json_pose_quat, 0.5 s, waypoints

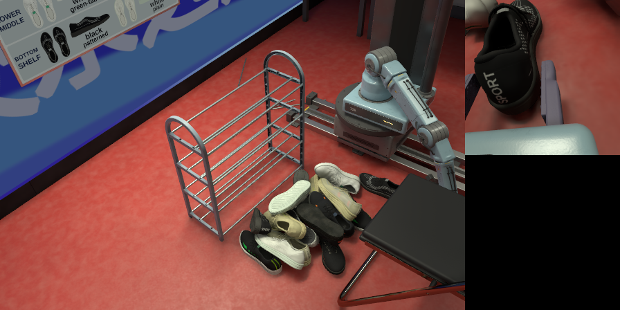R 262 313 50, -7 -99 -15, -100 7 0, 72. Base. Camera 1731 731 1593, -50 -54 -67, -66 74 -10
{"arm": {"position": [0.262, 0.313, 0.050], "rotation": [0.476, 0.518, -0.555, 0.444], "gripper": 0.072}, "base": [0.000, 0.000, 0.000]}

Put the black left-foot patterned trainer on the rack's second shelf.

{"arm": {"position": [0.264, 0.268, 0.043], "rotation": [0.477, 0.517, -0.556, 0.443]}}
